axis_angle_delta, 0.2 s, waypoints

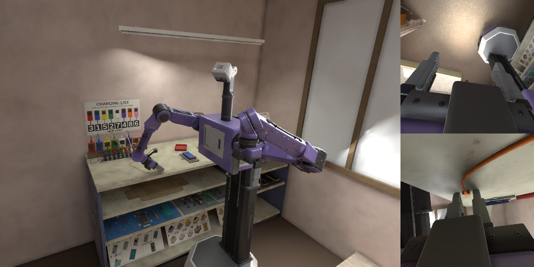R 299 -363 18, -76 -6 -64, 8 -100 0, 21. L 308 463 349, 0 0 -100, 0 -100 0, 94. Base. Camera 855 1039 753, -50 -81 -30, -86 51 4

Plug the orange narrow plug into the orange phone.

right position: 0.0 0.0 -0.1; rotation: -0.87 0.44 0.21 0.2
left position: 0.0 -0.1 0.0
base: 0.0 0.0 0.0
